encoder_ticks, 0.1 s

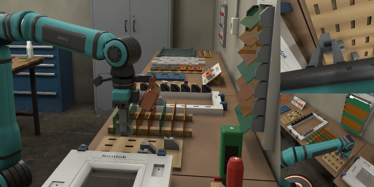R joints 39 -4 103 0 81 -22, 494 -354 116, 0 0 -100, 30 95 0, 21. Base. Camera 393 -1343 483, 14 96 -26, 99 -15 -1
2495,2008,3218,2049,2964,1799,21,0,0,2048

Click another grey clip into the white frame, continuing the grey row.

2429,2000,3205,2049,2987,1865,0,0,0,2048
